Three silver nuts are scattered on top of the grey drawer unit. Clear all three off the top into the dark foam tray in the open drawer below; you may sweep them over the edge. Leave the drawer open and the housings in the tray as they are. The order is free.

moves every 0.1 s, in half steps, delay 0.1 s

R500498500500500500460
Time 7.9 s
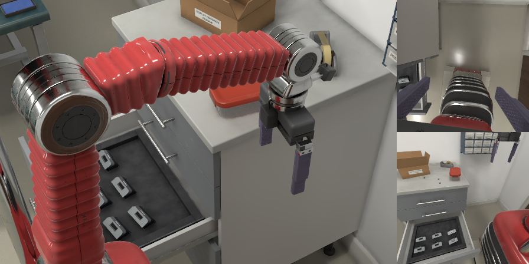C545 R534730458499600499538500408128

R496498511500500500460
R491498527500502500460
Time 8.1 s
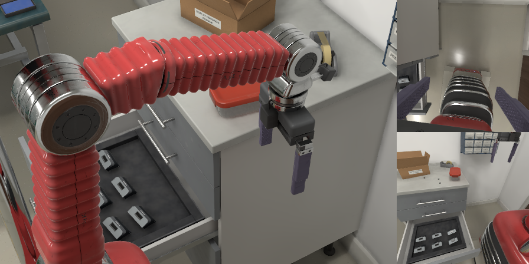C545 R534730458499600499538500408128

R482498551501502497500
R476498574502504495460
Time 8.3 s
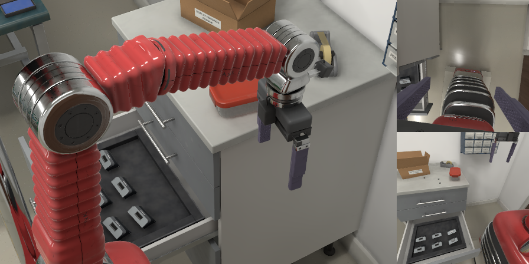C545 R533730462500600499537499407121

R467500593502506495460
R465500603504506494460
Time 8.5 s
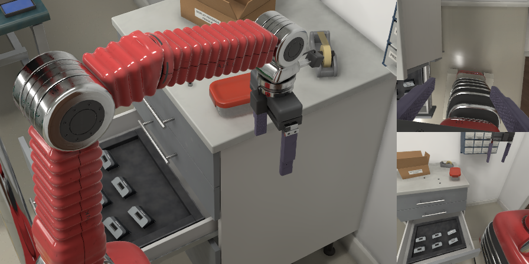C545 R530730470502600499536499407103

R465500608505506491460
R465502608505508491460
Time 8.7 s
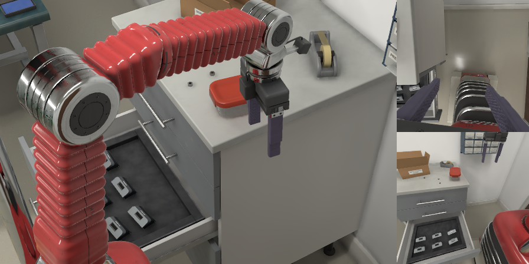C545 R526730481505600500534499406085

R464504606505510491460
R466504605504510489465
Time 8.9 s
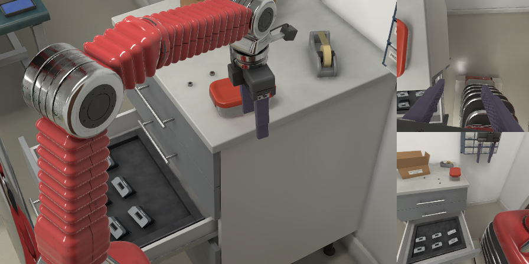C545 R522731492508600501531498405067

R464504606504510489500
R465508608504510489500
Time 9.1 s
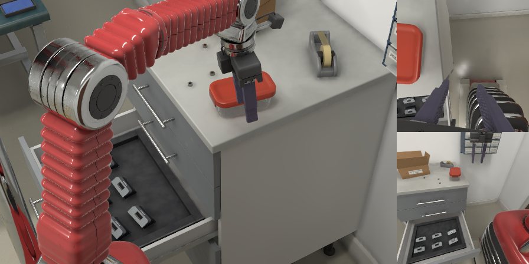C545 R519731503512599501527498404049

R466510605505510491500
R466512605505508491500
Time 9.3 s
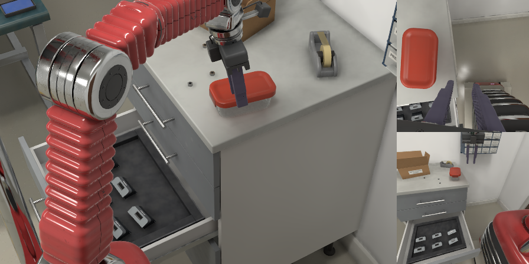C545 R515732514516599501523497403036

R466514605504508489500
R464516606504508489500
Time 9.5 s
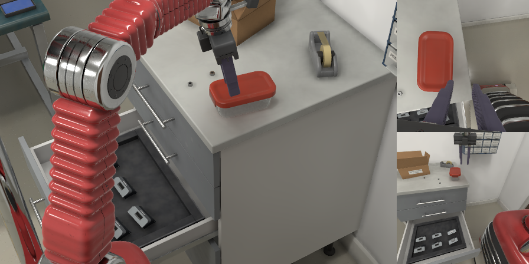C545 R511734525520598502520498402036

R465518603505508491500
R467522602505508491500
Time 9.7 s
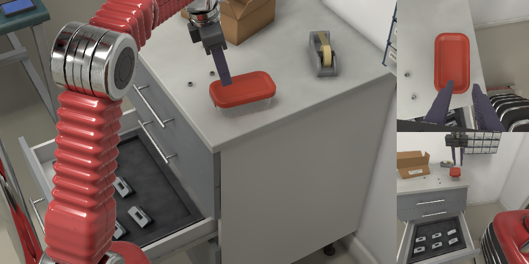C545 R507736536524597502517498401036

R469528602505508491500
R469534602505506491500
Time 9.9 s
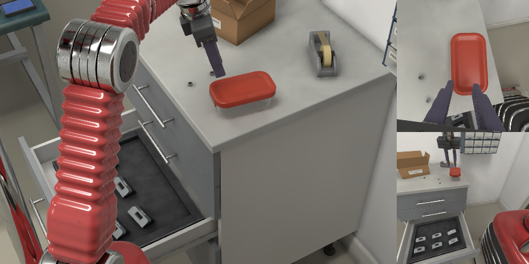C545 R504738546527596502514498401036

R474544597504504494500
R478554593503502496500
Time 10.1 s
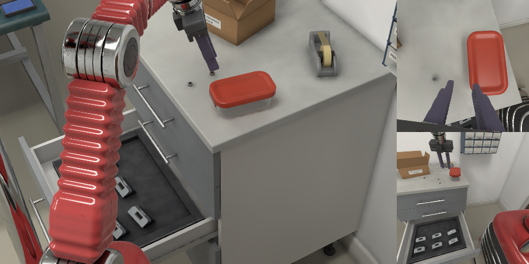C545 R500742556530595503512499401036

R490566580502502499500
R501574562
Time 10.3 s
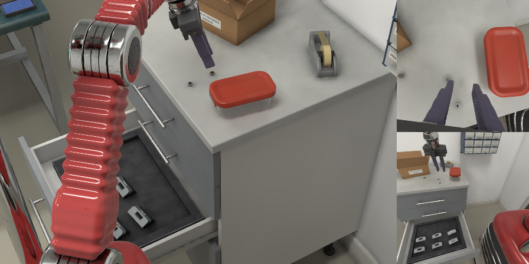C545 R498748566531595503511499401036

R509568538
R510552517
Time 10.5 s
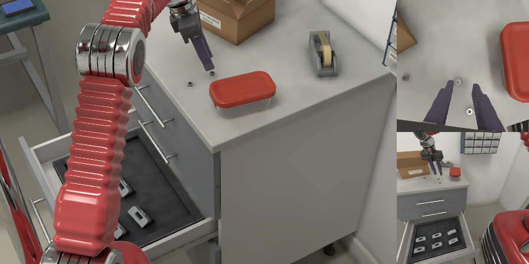C545 R499757571530595502510499401036

R507528505
R503510501
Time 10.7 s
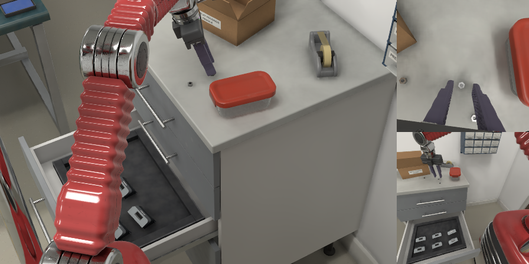C545 R500762573530595502510499401036

hold
hold
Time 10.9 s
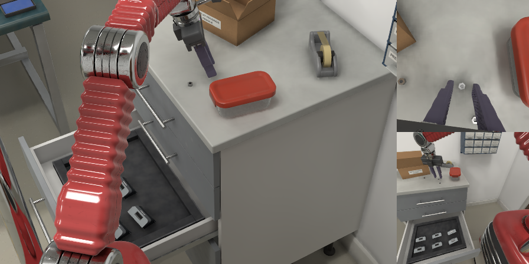C545 R500762573530595503510500401036

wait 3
R499496498
hold
hold
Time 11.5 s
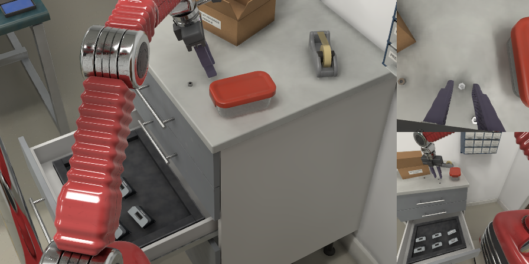C545 R500762573530595503510500401036

hold
R500498500
R503500501
R505504502
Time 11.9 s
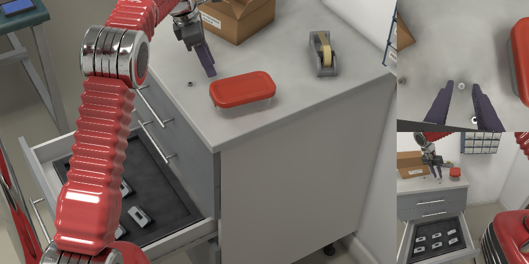C545 R500762573530595503510500401036

R508506503
R508508503
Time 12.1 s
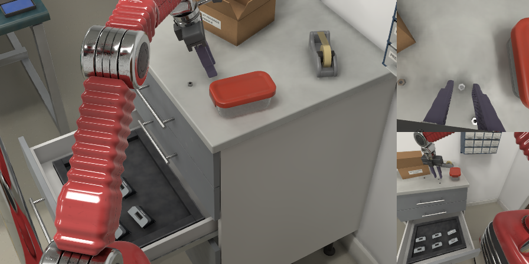C545 R500763573530595503510500401036

R505508502
R505506502
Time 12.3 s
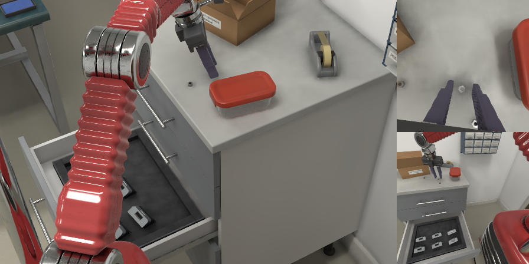C545 R501764573530595503510500401036

R505506502
R503506501
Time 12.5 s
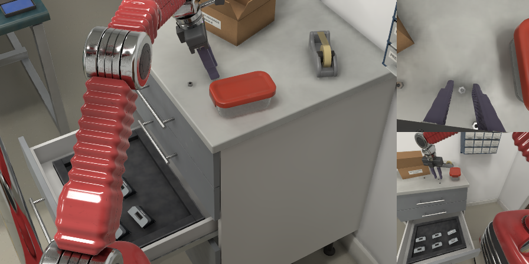C545 R502765573530595503510500401036

R502506499
R502506499
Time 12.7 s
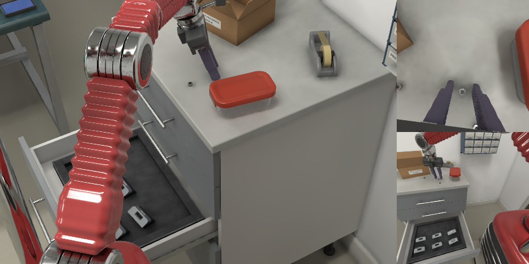C545 R502766574530595503510500401036

R504506500
R500498500
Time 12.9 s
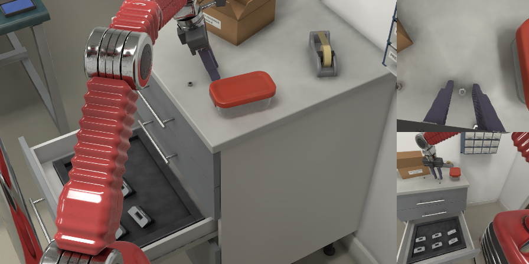C545 R502766574530595503510500401036

hold
hold
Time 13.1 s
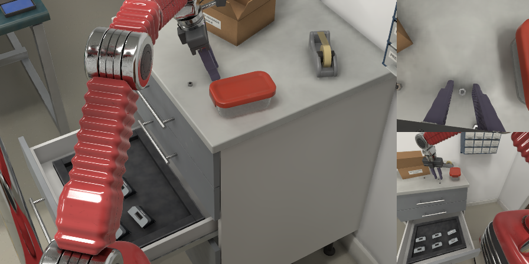C545 R502766574530595503510500401036

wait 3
R500496500500500500486
R500496500500500500464
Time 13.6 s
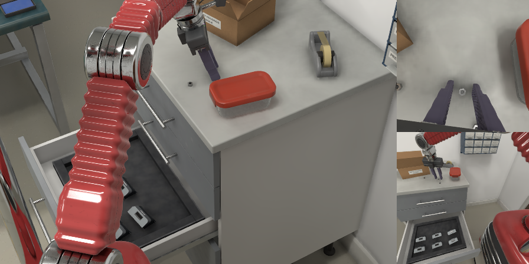C545 R502766574530595503510500401036

R500496500
hold
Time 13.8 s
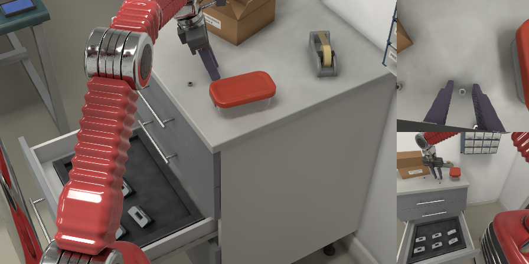C545 R502766574530595503510500401036

hold
hold
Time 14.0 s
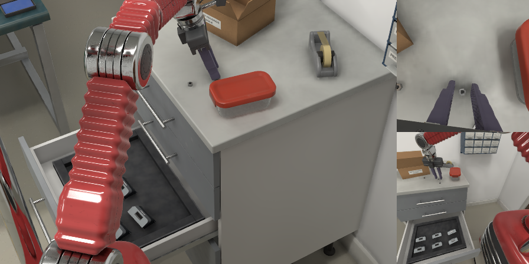C545 R502766574530595503510500401027

hold
hold
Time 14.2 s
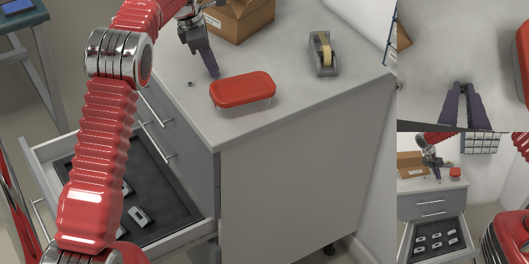C545 R502766574530595503510500401012

hold
R500496500
R496486500
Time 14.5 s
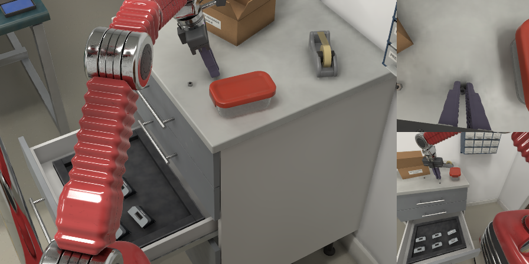C545 R502766574530595503510500401011

R493474499
R488464499
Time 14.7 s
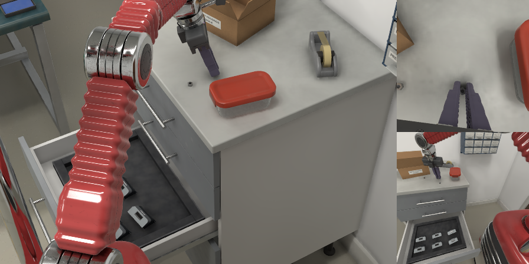C545 R502764574530595503510500401011

R488462497
R490474498
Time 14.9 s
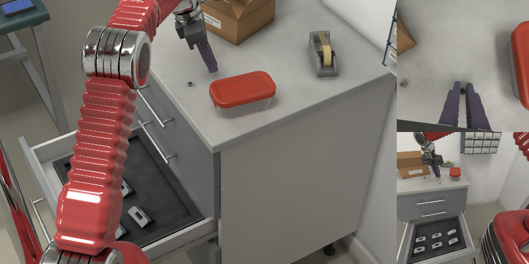C545 R501760574530595503510500401011

hold
hold
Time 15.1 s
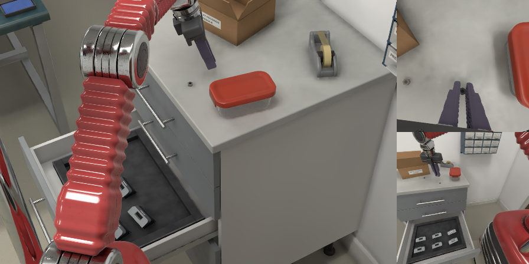C545 R500758573530595503510500401011

R487492495
R468486489
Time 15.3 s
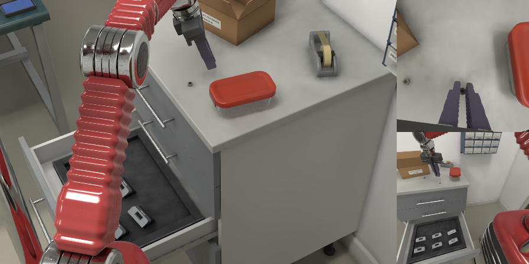C545 R500758573530595503510500401011

R440482476
R419486466
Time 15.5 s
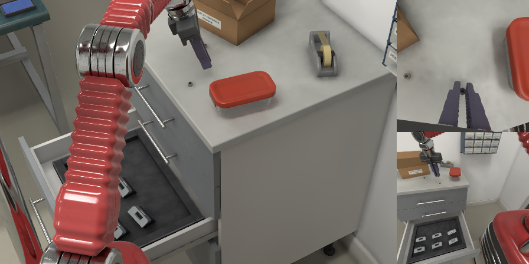C545 R496757572531595503510500401011

R403490460
R400494457500498500500
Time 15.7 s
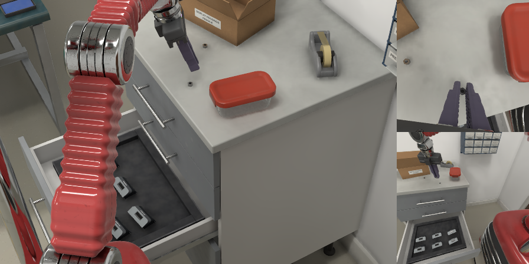C545 R487756568531595503510500401011

R396498455500496500500
R396502455498494501500
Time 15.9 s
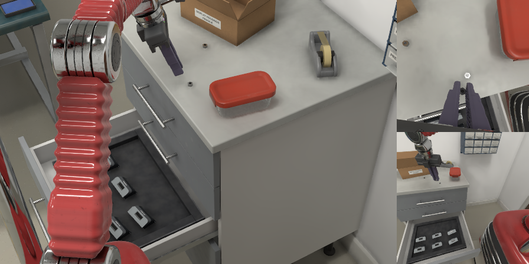C545 R476756563531595504511500401011

R399516456498492501500
R405532459499492503500
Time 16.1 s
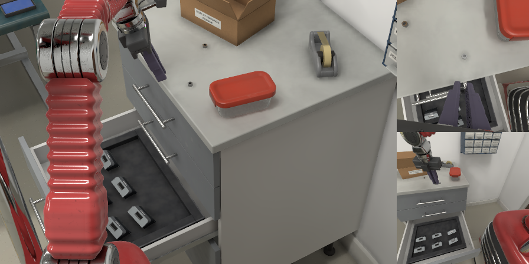C545 R466756558531595504514500401011

R416554465499492503500
R430574469498492501500
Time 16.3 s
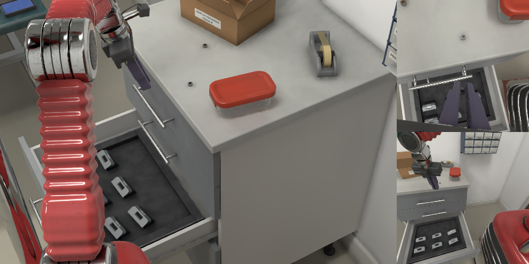C545 R456761554531595505517500401011

R448590479500490500500
R464600486501490502500
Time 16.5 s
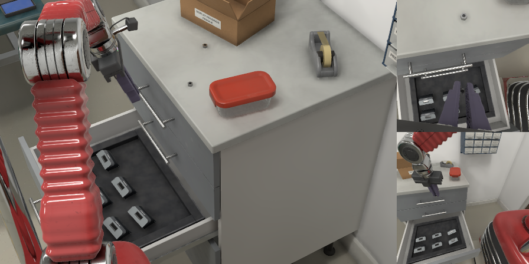C545 R449769551531595506520499402011

R480606492501490502500
R491608495501490502500
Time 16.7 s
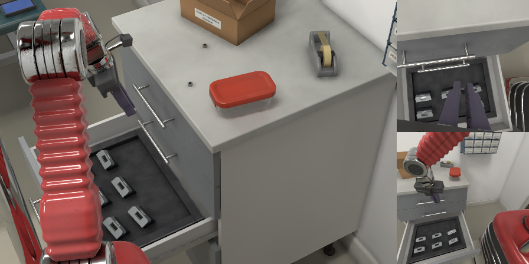C545 R446780550530595507523500403011

R498610501500492500500
R504610503500492500500
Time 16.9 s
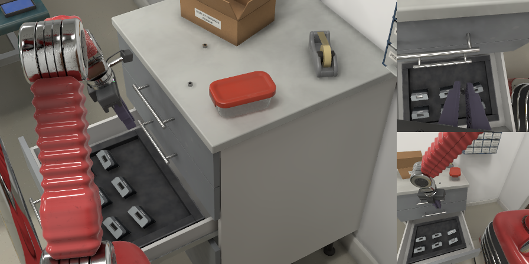C545 R446792549530595508527500404011

R506610504500492500500
R508608503501492502500
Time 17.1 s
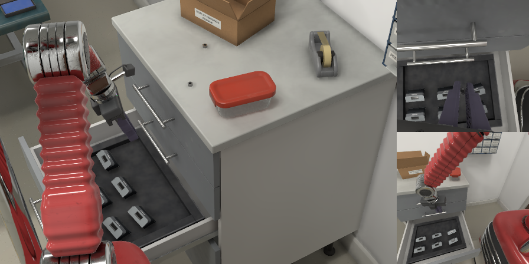C545 R446803550530595508529499404011

R509608505503494501500
R509608505502496499500
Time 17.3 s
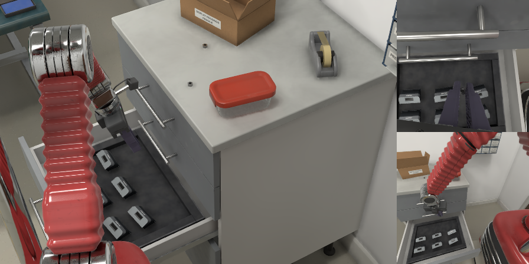C545 R447815550529595509532499405011

R509608505
R510608506500498500500
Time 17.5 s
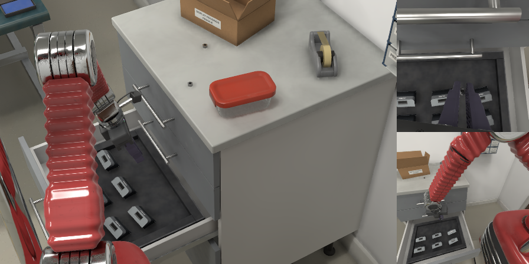C545 R448827550530595510533499406011

R512608507
R513608509
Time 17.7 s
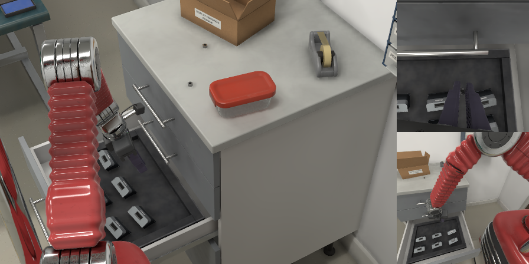C545 R449838551530595509533499406011

R515606508
R517602507
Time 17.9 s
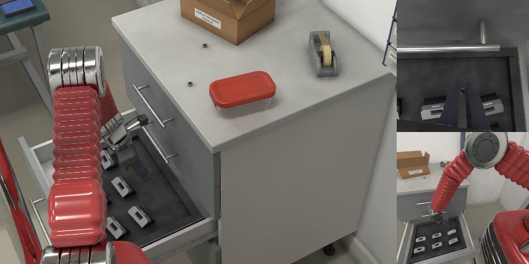C545 R451850552530595509533499406011

R515588508
R512568507
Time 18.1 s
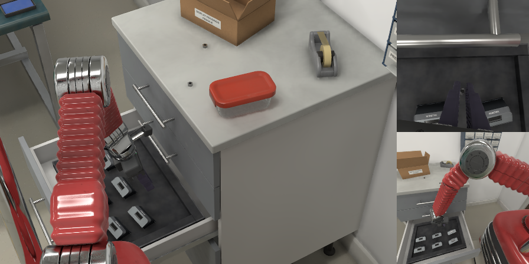C545 R453860553530595509533499406011

R510542506
R506522504503500501525
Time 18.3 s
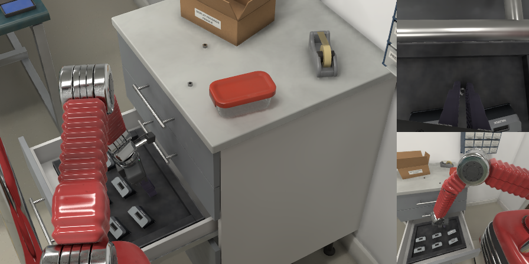C545 R454867554530595510533499406011

hold
R500500500500500500500
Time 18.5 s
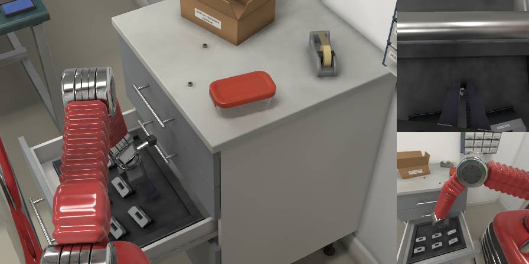C545 R454869554529595511533500406011

hold
hold
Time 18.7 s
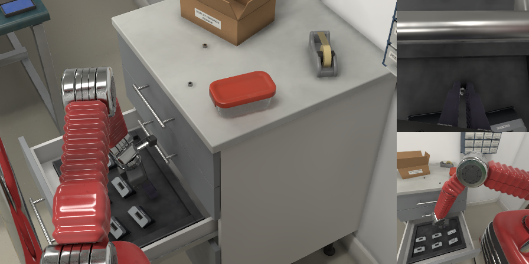C545 R454869554529595510533500406011

hold
hold
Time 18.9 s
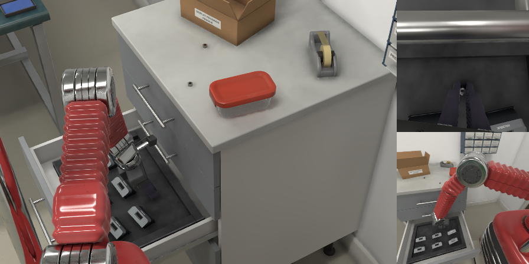C545 R454869554529595510533500406013

hold
hold
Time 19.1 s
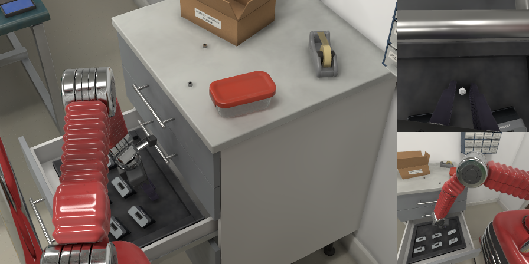C545 R454869554529595510533500406031

hold
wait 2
R496480497
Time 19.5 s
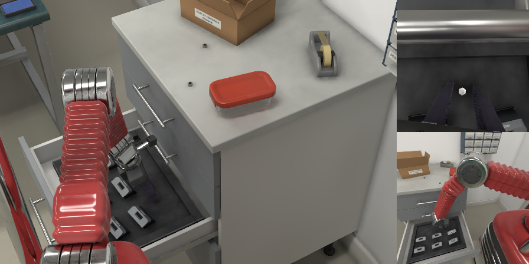C545 R454869554529595510533500406036

R493460495
R487430495
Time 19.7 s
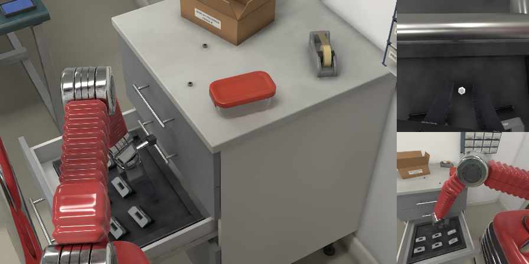C545 R454867554529595510533500406036

R485408492
R482390491
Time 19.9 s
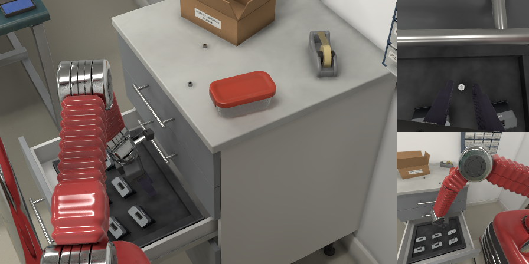C545 R452859553529595511533500406036

R482386491
R485384492
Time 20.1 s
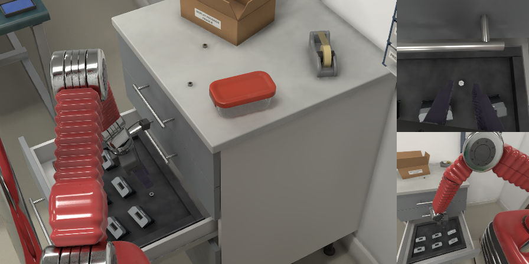C545 R451848552529595511533501406036

R488384493
R488382493498498501500
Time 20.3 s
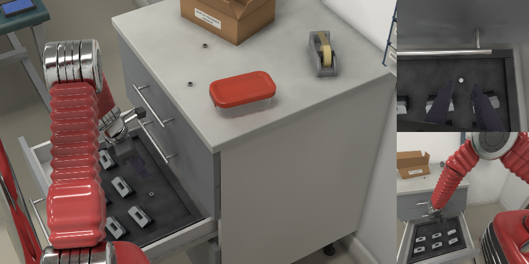C545 R449836551529595511533500406036

R488382494498496501500
R489384496500492500500
